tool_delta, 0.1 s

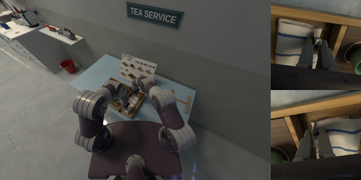R -17 877 518, -12 99 8, 84 14 -52, 16. L -114 880 359, -12 99 7, -84 -14 52, 16. Base. Head 0 57. Camera 913, 0 84 54, 100 0 0

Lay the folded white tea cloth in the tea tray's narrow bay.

R500500500 L499500501
